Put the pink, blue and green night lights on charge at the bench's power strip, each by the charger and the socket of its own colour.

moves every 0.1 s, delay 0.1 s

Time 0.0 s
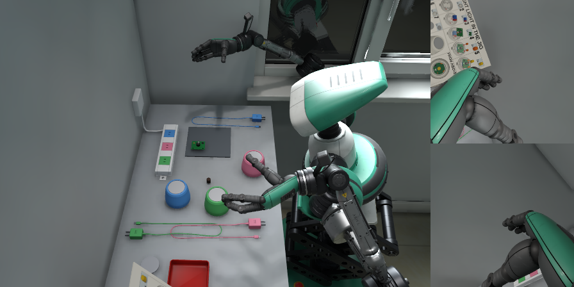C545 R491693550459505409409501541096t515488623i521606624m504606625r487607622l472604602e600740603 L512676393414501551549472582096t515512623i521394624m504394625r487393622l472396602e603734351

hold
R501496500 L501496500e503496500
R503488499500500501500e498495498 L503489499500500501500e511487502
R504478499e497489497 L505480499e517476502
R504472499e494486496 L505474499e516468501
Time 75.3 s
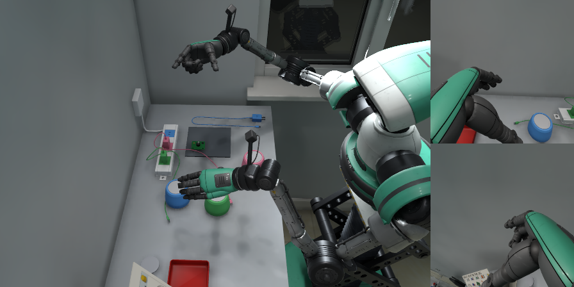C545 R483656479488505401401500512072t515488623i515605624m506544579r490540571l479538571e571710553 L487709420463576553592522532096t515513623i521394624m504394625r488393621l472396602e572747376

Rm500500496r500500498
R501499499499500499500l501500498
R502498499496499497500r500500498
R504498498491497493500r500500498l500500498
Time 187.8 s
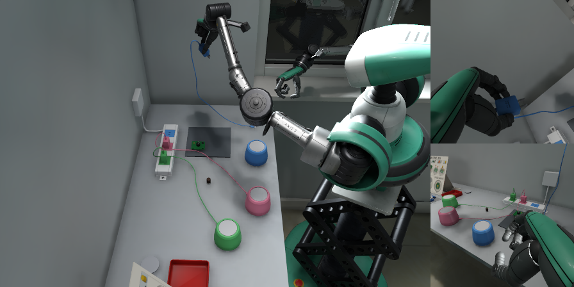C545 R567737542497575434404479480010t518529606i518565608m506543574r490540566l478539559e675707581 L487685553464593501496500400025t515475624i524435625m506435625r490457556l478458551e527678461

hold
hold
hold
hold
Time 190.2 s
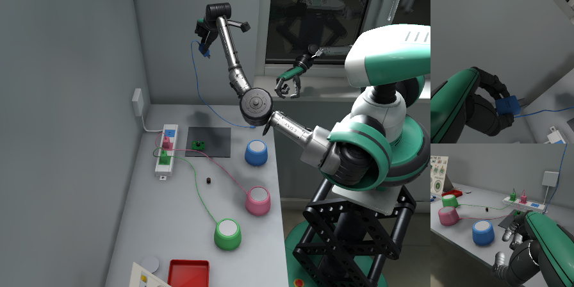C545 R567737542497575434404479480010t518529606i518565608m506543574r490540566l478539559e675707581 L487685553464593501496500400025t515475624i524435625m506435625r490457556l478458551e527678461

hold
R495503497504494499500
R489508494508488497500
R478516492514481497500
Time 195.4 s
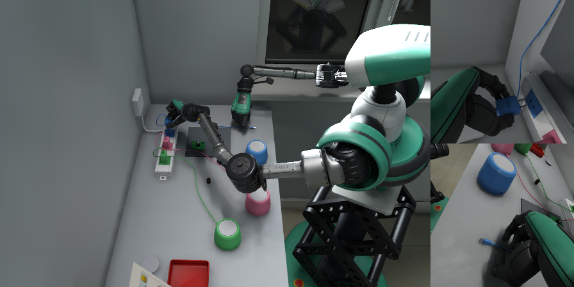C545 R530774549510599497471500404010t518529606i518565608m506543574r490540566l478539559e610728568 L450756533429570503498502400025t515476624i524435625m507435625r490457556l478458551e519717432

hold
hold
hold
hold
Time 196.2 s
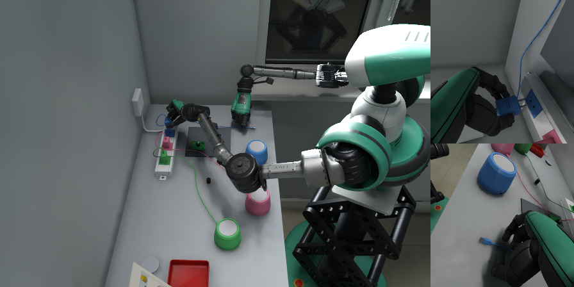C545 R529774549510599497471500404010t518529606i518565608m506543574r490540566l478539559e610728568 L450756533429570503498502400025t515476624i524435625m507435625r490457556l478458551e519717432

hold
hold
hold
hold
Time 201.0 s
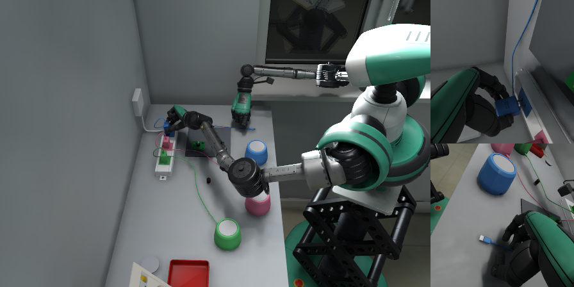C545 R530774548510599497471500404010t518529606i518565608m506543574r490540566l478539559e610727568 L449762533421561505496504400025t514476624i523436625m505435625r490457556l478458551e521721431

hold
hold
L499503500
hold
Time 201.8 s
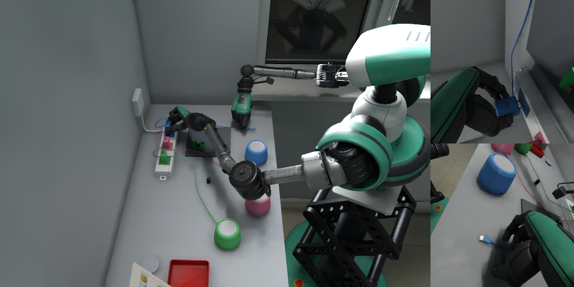C545 R530774548510599497471500404010t518529606i518565608m506543574r490540566l478539559e610727568 L450762533418557504497504400025t513475624i523436625m505435625r490457556l478458551e522723431

hold
hold
hold
L500506500501501501500t508459483i498520492m500519491
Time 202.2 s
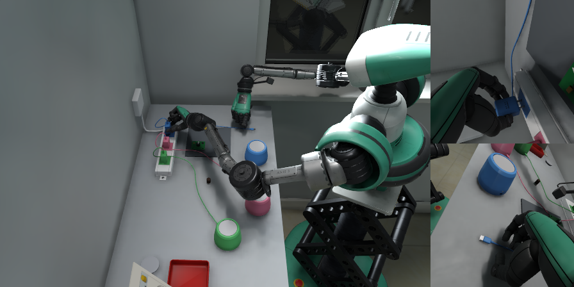C545 R530774548510599497471500404010t518529606i518565608m506543574r490540566l478539559e610727568 L450762533418557504497504400025t513475624i523436625m505435625r490457556l478458551e522723431

L501510499502502502500t510451474i497525489m500524487
L501513499501502502500t511449472i497526488m500525486
L500515499501502501500
L500517500i501527488m503523488
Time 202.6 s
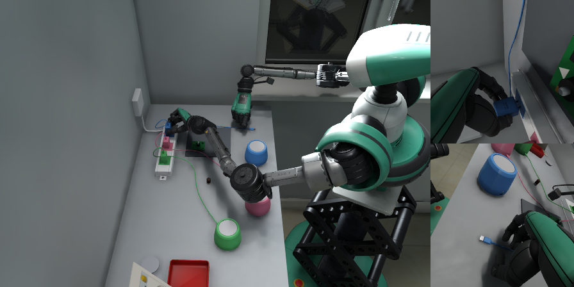C545 R530774548510599497471500404010t518529606i518565608m506543574r490540566l478539559e610727568 L451764532417555507495505400024t512475624i521436625m502436625r490457556l478458551e522725429

L499521499i497525489
L498525498t511448471m503524487
L498527498
L497524498
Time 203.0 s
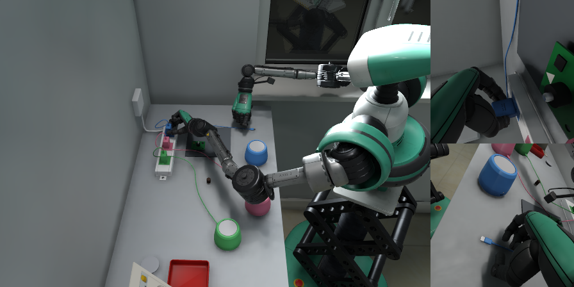C545 R530774548510599497471500404010t518529606i518565608m506543574r490540566l478539559e610727568 L451767532416554509494506400024t506475623i516437624m505436625r490457556l478458551e523727430

hold
hold
L498509499
L499498500
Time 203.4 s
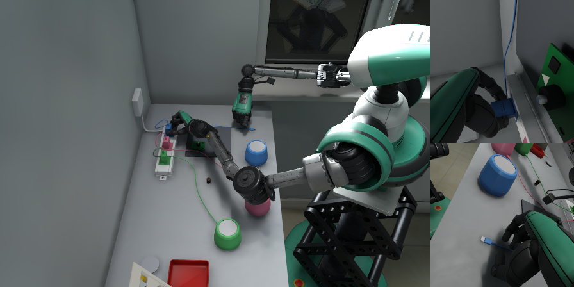C545 R530774548510599497471500404010t518529606i518565608m506543574r490540566l478539559e610727568 L451767532416553509494507400024t505475623i517437624m507436625r490457556l478458551e524728430

L499495501499500498500
L499495500
L500495500t513449472
hold
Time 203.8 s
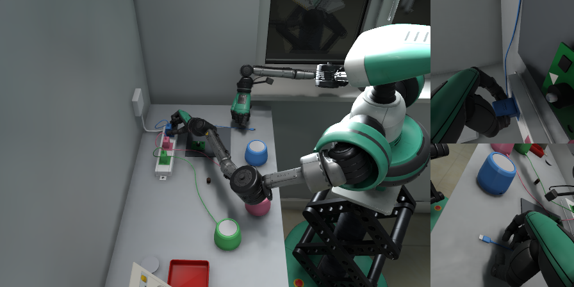C545 R529774549510599497471500404010t518529606i518565608m506543574r490540566l478539559e610728568 L451766532417556508495506400024t508475624i518437624m508436625r490457556l478458551e523727429

hold
hold
Lt506471491i502514496m498513495
Lt500501500i500501500m500501500
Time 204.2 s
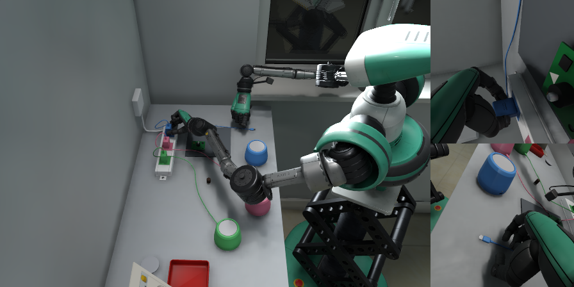C545 R529774549510599497471500404010t518529606i518565608m506543574r490540566l478539559e610727568 L451766532417556508494506400024t508475624i518437625m508436625r490457556l478458551e523726429

Li499499500m500499500
Lt499501499i498499499m500499499
Lt499500499i499498499m500498499
Lt499501500i499497500m501498500
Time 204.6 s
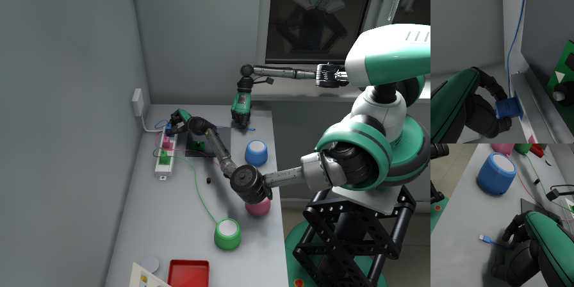C545 R530774549510599497471500404010t518529606i518565608m506543574r490540566l478539559e610727568 L451765533417555508494506400029t509479624i518435624m507434625r490457556l478458551e523726429

Lt502506500i501490501m501492500r500501504l501502502
Lt505508500i501487501m500490500l501502503
Lt505504500i503490500r500502506l500502506
Li502496500r500501505
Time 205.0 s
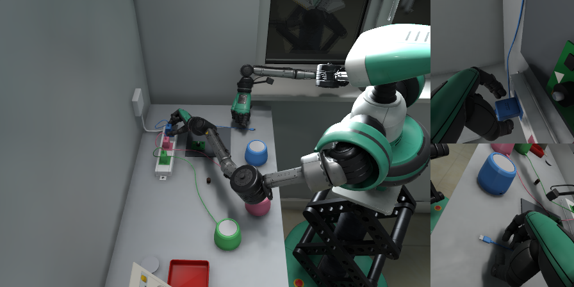C545 R530774549510599497471500404010t518529606i518565608m506543574r490540566l478539559e610727568 L451765533417555508494506400046t512485624i520425625m507424625r490458560l479460554e523726429

Lt502498500r500499503
Lt502499501i502500501r500500502l501500502
Lr500500502
Li502500500r500501502l501500502
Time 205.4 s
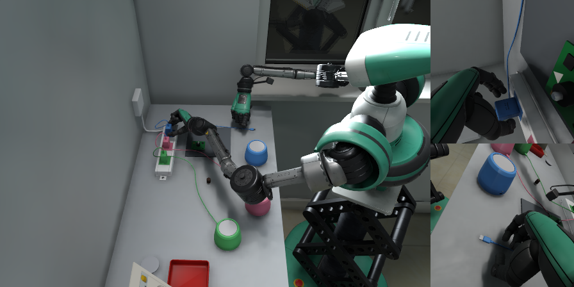C545 R530774549510599497471500404010t518529606i518565608m506543574r490540566l478539559e610727568 L451765533417555508494506400047t515484624i522422626m507423625r490459564l479461558e523726429

L500500500l500500501
R499500497 L501499500t500505500i501494500m499494501r500501501
R496499492 L504498500t500510500i500489500m499489501
R495499491 L509493499m500491500
R497499495 L516487498
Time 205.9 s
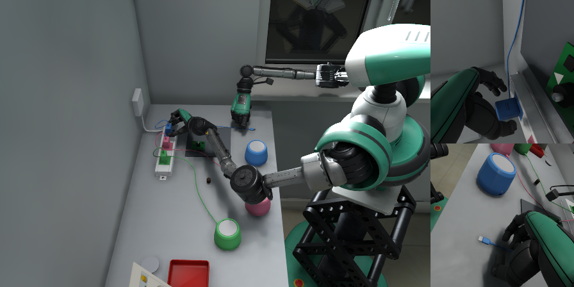C545 R529774547510599497471500404010t518529606i518565608m506543574r490540566l478539559e610728567 L452765533417555508494506400057t515489625i524417626m506417626r490460566l479461559e523726429

L522479497
L526471495502499499500
L526466493508498497500e498498479
L523466488516495494500e502504475
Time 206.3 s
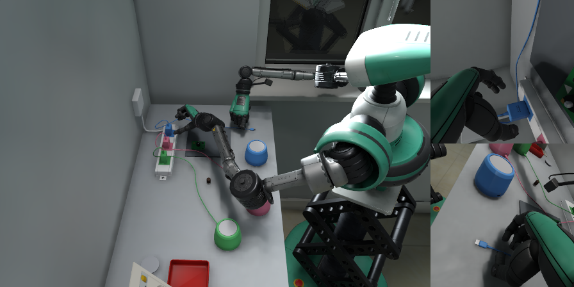C545 R528774546510599497471500404010t518529606i518565608m506543574r490540566l478539559e609728567 L460757532417555509495507400067t515494625i524412626m507412625r490460566l479461559e522726423

L520468484523492491500
L518470481527490488500
L517472480529489486500
L517473480529488485500
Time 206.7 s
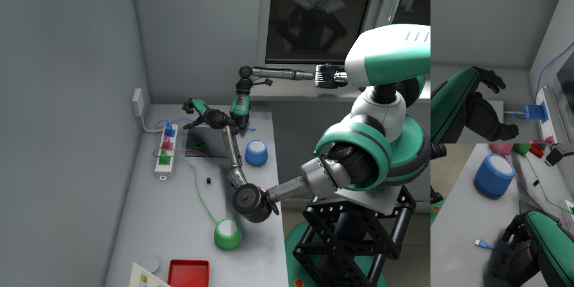C545 R528774546510599497471500404010t518529606i518565608m506543574r490540566l478539559e609728567 L469744526423561518506535407067t515494625i524412625m507412625r490460566l479461559e525730413

L518477480528488483500
L520482480527489481500e519520484
L521488480526490478500
L522491481524491476500
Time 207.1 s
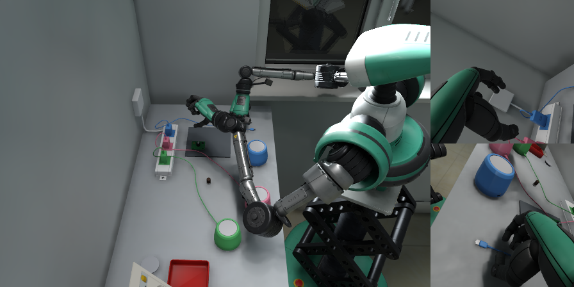C545 R528774546510599497471500404010t518529606i518565608m506543574r490540566l478539559e609728567 L477735519434568532531564430067t515494625i524412625m507412625r490460566l479461559e532739405

L523493481522491475500
L523493481519490474500
L523494478517491472500
L523496473516493471500
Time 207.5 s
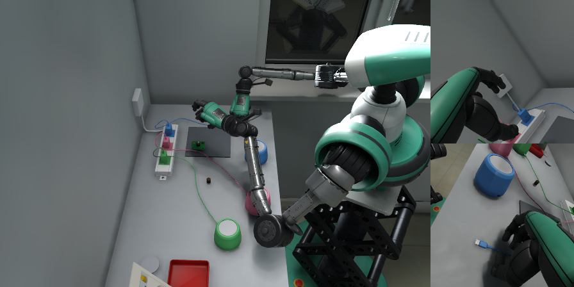C545 R528774546510599497471500404010t518529606i518565608m506543574r490540566l478539559e609728567 L487732511453574548561566457067t515494625i524412625m507412625r490460566l479461559e541745400

L521498472514496473500e515501477
L517500475510498478500
L511500483506500485500
L506501492502500492500
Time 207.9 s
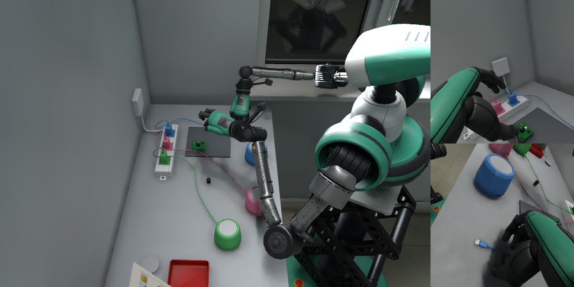C545 R528774546510599497471500404010t518529606i518565608m506543574r490540566l478539559e609728567 L496730501477576560584547473067t515494625i524412625m507412625r490460566l479461559e547747393

R500500500
hold
hold
hold
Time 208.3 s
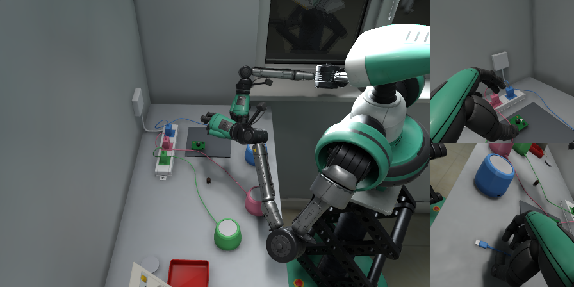C545 R528774546510599497471500404010t518529606i518565608m506543574r490540566l478539559e609728567 L498731500482577562587541474067t515494625i524412625m507412625r490460566l479461559e548746391

hold
Lt500502500i500497500m500499500r500500501
Lt500508501i499492501m499494501r500502512l501501504
Lt500514500i498490501m498488501r498491538l501500525
Lt500514498i498487498m498485500r497460552l497477546
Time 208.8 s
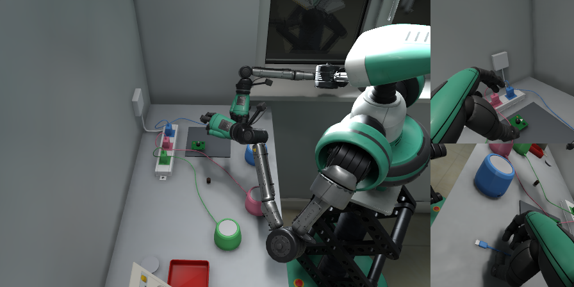C545 R528774546510599497471500404010t518529606i518565608m506543574r490540566l478539559e609728567 L498731500482577562587541474079t515500625i523405626m506408626r490462575l479462563e548746391

Lt500509498m498488499r496436539l492442538
Lr499452515l492439514
Lr501476500l496464497
Lr501488498l500487495
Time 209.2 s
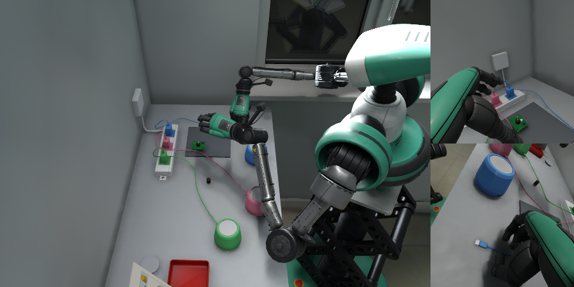C545 R528774546510599497471500404010t518529606i518565608m506543574r490540566l478539559e609728567 L498731500482577562587541474096t515512623i521399626m504394625r487403623l472405606e548746391

R501500500
R505505498 Ll501497498
R509511497 Ll500497499
R509513497
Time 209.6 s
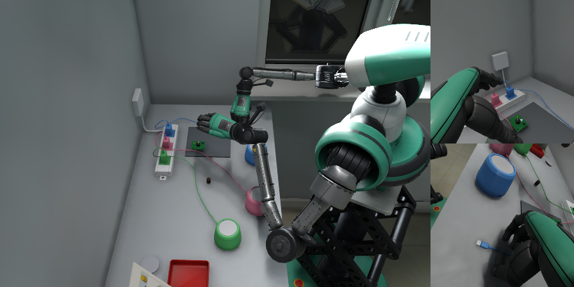C545 R529775545510599497471500404010t518529606i518565608m506543574r490540566l478539559e610728567 L498731500482577562587541474096t515512623i521399626m504394625r487393622l472397603e548746391

R505511499
R501510499
R500509499e500500501
Re501499501
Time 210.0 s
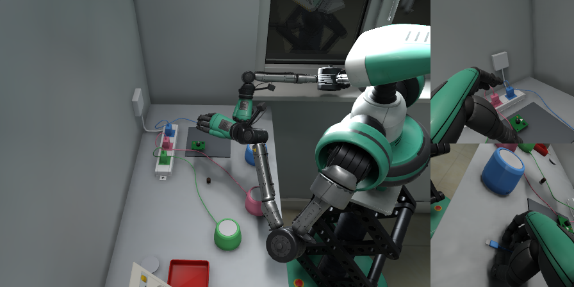C545 R531780545510599497471500404010t518529606i518565608m506543574r490540566l478539559e612731567 L498731500482577562587541474096t515512623i521399626m504394625r487393622l472396602e548746391

hold
Ri499500501
R500503500
hold
Rt500499501
Rt500502501i500498501
Rt500504501i501496501
Ri501495500
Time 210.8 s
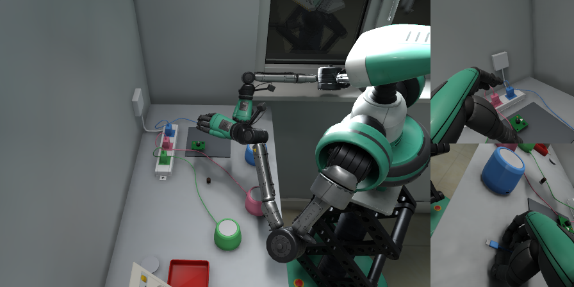C545 R531780545510599497471500404009t518529606i518564607m506543574r490540566l478539559e612730567 L498731499482577562587541474096t515512623i521399626m504394625r487393622l472396602e548746391

R501503501500500500500t500504500i501495500
Ri500495500
Ri500496500
Rt500502501i500496501
